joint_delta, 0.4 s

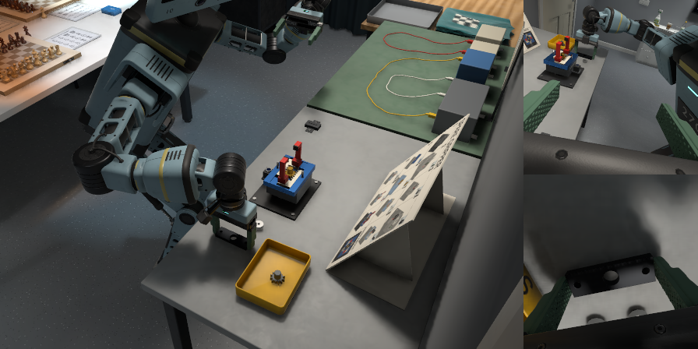R joints -6 88 42 99 -91 94 -62, 408 -572 14, 0 0 -100, -94 34 1, 92. L joints 91 23 -20 102 -62 86 -30, 462 67 261, -27 -94 -21, -96 27 4, 110. Torso joints 324. Base. Camera 610 -1293 870, -13 74 -66, 98 18 0

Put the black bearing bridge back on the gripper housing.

R531501525525499538525488 B500500500
